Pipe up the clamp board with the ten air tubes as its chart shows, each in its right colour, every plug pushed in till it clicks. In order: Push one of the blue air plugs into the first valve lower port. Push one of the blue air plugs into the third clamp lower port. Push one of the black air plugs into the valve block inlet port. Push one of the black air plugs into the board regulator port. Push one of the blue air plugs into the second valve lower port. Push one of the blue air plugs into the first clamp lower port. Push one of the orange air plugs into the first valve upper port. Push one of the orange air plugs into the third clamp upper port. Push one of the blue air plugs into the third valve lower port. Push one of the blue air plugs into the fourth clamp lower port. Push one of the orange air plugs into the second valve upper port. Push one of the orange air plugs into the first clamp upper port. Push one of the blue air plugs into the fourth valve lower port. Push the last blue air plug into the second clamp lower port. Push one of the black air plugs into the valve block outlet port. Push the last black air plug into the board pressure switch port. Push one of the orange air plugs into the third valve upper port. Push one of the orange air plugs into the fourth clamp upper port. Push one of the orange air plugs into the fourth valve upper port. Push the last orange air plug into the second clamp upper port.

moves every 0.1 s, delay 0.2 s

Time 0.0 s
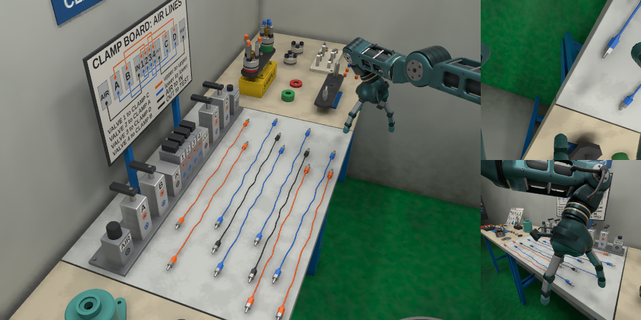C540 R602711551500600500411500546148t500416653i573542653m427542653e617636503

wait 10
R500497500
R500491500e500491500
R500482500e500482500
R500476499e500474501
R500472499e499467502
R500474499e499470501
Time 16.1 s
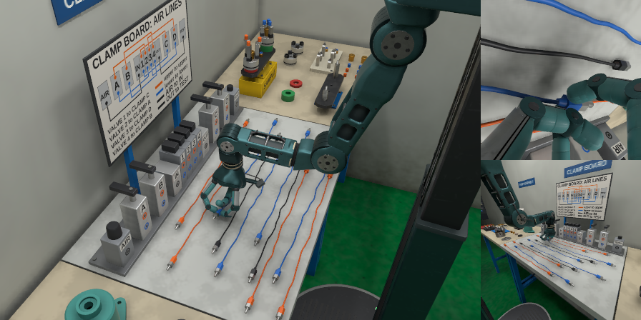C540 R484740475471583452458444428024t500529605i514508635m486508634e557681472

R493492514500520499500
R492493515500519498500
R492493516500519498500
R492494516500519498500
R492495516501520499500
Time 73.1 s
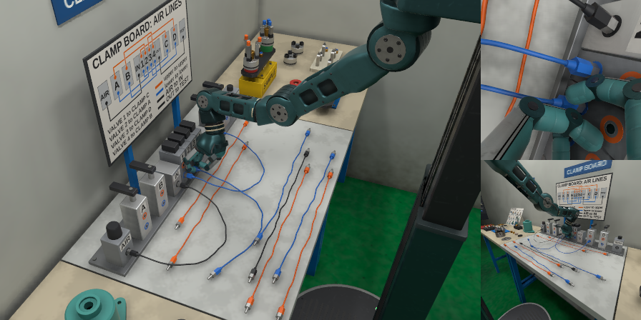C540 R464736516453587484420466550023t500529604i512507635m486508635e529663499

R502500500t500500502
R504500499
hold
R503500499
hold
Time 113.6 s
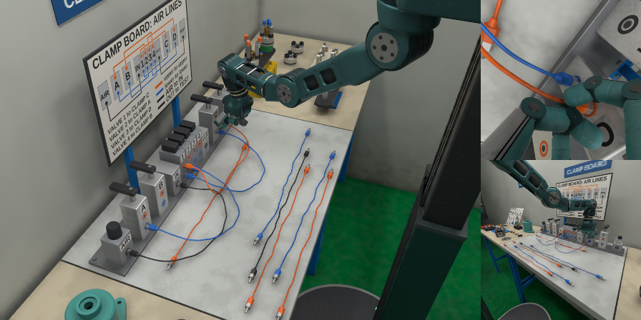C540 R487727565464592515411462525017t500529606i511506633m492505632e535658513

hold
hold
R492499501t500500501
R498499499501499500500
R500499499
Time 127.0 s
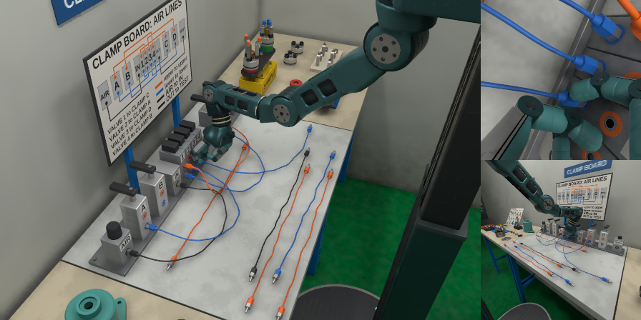C540 R470734526453588489418462543025t500527604i516509635m486508636e533665501

R523495514506517504500t500462527i510506501m490506500
R527497516506518504500i508505501m492504500
R531498519505518503500t500475513i504502501m497502501
R535499521504519502500t500485506i499500500m501499500
R539499523503519501500t500490504i497498500m503498500
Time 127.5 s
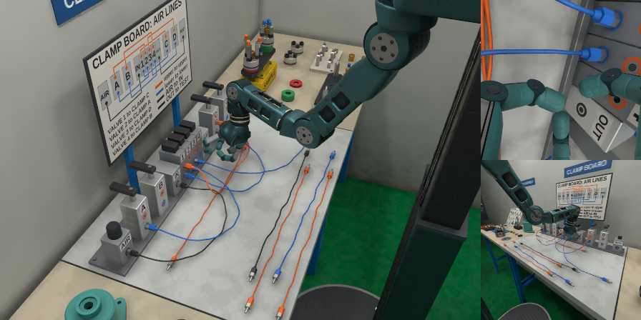C540 R482731534446583513436450559026t500491631i525514636m477513636e549677493

R542499525503519500500t500494502i496498500m504498500
R543499527502519500500i496498500
R544500527502519500500i496498500
R545500527502519499500
R546500528502519498500
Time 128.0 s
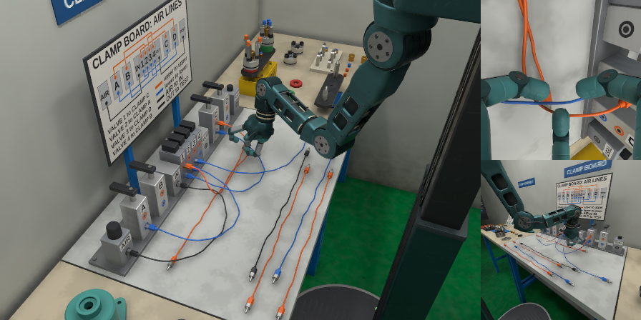C540 R503730547453582534461446575029t500478636i521512636m481511636e562682489

R546500529501519498500
R546501528501519498500
R546501528501519497500
R545501527501519496500
R543501527501519496500
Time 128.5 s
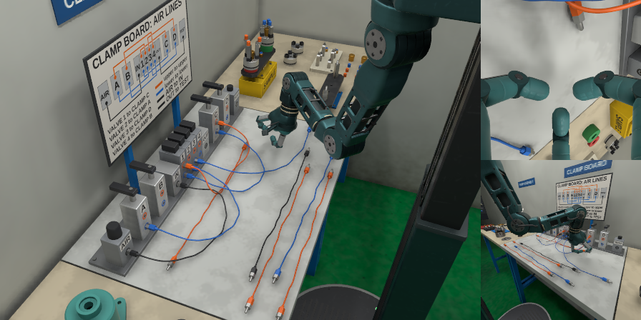C540 R529731563470582549487445583027t500478636i519511636m481511636e569684489

R541501526501519496500
R539502524501519496500
R536502522501519495500
R532502519501519495500
R527503515501517494500
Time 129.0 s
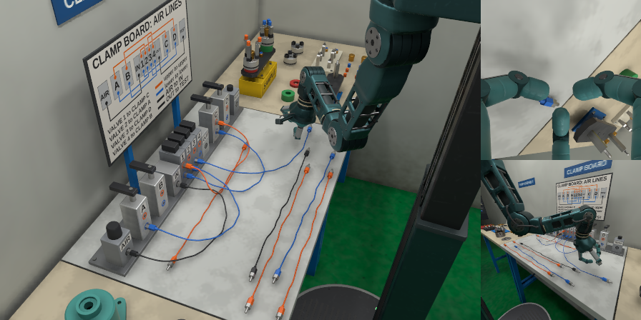C540 R551732576495582557512444582027t500478636i519511636m481511636e572682494

R519504511500513494500
R511504506498508494500
R505502503
R501501500499501498500
R501500499500500499500
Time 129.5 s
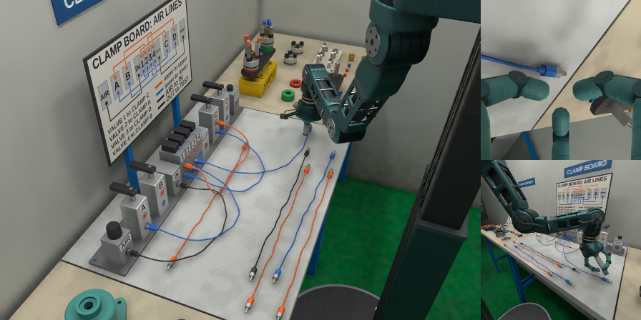C540 R563733583516582555525443578027t500478636i519511636m481511636e572680500

hold
Rt500506505
Rt500507507
Rt500511501
Rt500519490
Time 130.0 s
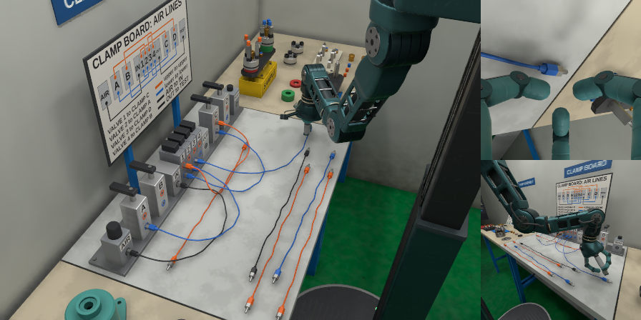C540 R563733582517582555525443578026t500481639i519511636m481511636e572680500

Rt500519489
Rt500518488
Rt500516487
Rt500515486
Rt500514487
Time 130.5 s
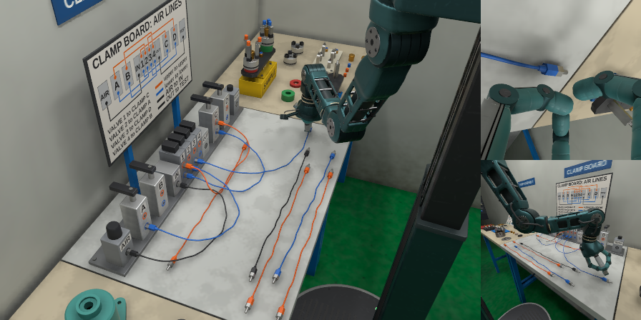C540 R563733582517582555525443578017t500506629i519511636m481511636e572680500

Rt500512488
Rt500511488
hold
hold
R499517501
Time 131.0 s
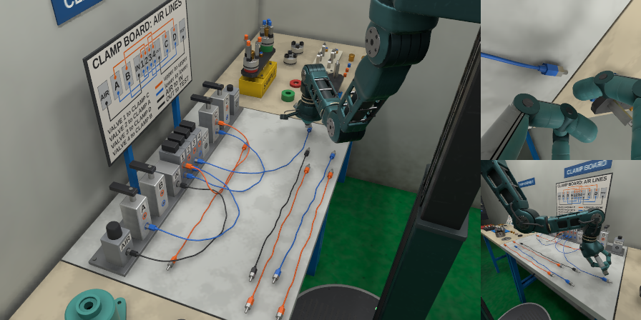C540 R563734583517582555524443578031t500527608i519511636m481511636e572680500

R499532502500501500500t500501500
R500530501t500501501
R500520500
R500512500
R500506499
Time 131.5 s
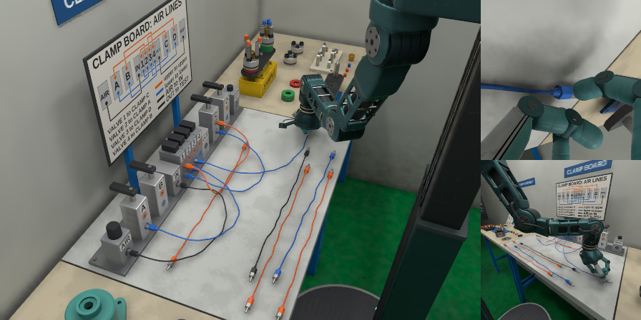C540 R563744583518582554525443578033t500530606i519511636m481511636e572679501

Rt500499498
hold
hold
Ri494496502m506496502
hold
R500500500t500501501i489494492m511494492
